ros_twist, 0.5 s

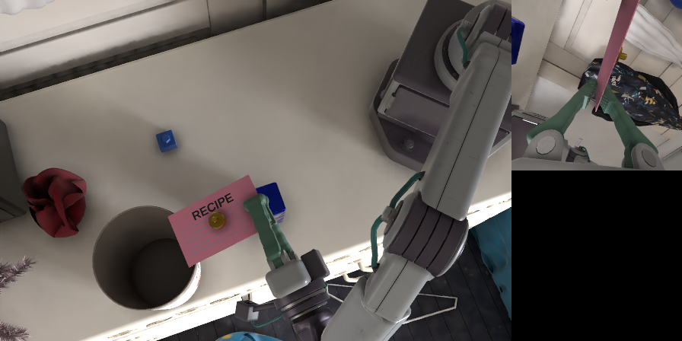R 339 -191 236, -63 -78 -1, 22 -19 96, 1. Camera 496 -117 997, -25 -12 -96, -44 90 0

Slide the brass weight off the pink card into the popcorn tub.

twist: {linear: {x: 0.014, y: -0.011, z: 0.038}, angular: {x: 0.26, y: 0.33, z: 0.02}}
gripper: {position: 0.000}
